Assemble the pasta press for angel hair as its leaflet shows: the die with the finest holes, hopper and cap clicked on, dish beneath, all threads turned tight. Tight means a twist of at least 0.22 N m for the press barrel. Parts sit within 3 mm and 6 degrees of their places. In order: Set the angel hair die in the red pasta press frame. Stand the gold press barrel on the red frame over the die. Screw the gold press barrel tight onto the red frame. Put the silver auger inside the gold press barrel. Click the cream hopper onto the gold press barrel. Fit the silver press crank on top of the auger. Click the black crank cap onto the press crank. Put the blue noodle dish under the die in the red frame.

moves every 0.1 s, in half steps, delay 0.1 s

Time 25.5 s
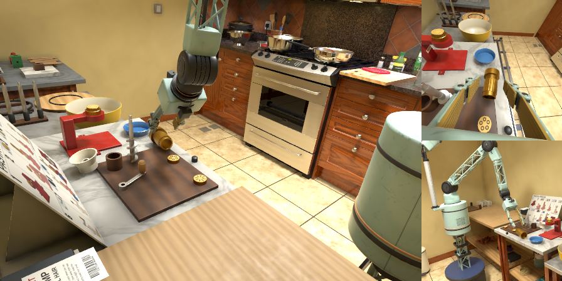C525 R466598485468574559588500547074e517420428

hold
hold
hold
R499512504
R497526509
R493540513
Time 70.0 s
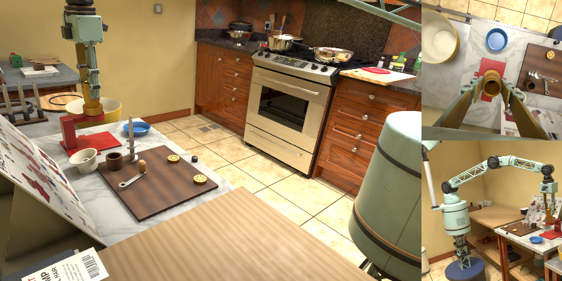C525 R400573494501600499568499427051e505460450

hold
R500500500500506500519
hold
hold
hold
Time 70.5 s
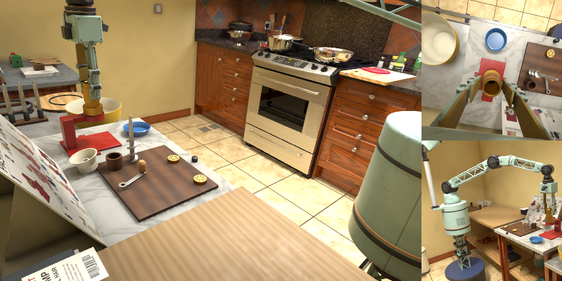C525 R400573494501600499566499425070e505460450

hold
hold
R500488500
R500474500
R500448500
R504426499500498500500
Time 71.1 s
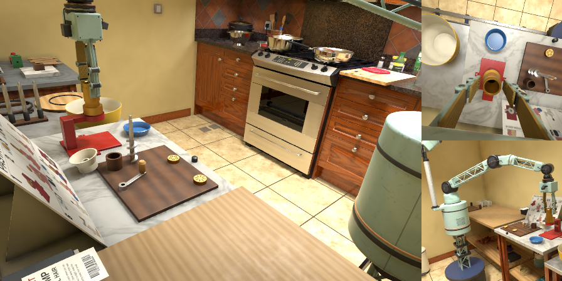C525 R400570494500600500566499425070e505458450

R518412487500494500500
R535414476499490501495
R546450467500480506500
R549488467500468508500
R548510466500464508492
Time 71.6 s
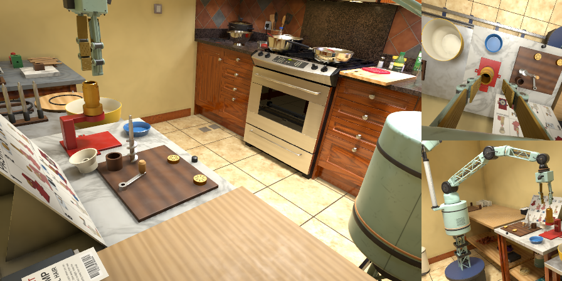C525 R406551490497600500572502431065e514435445

R549514467504460513500
R551518466506456517500
R552520464510452518494
R552524464516448521500
R555524461521446521494
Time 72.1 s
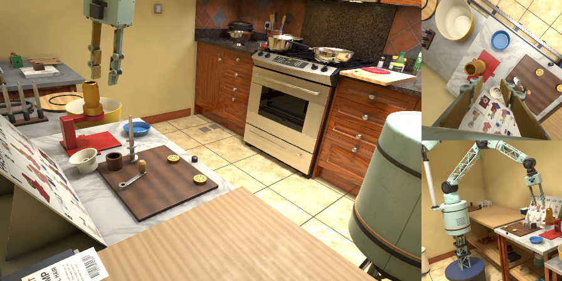C525 R420556480482598502592518466051e528411439

R553524463527446521500
R549524464528450520496
R544520470527460512500
R534514477523468508500
R524514481520474505500
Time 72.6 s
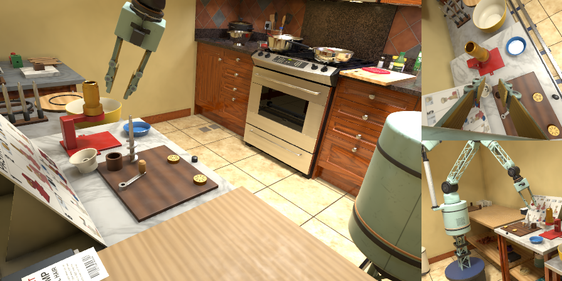C525 R434562470460591513591538519041e539396431

R520512486517478505495
R515508487514484503500
R515508493510488501500
R516508496510490498500
R515508490513488501500
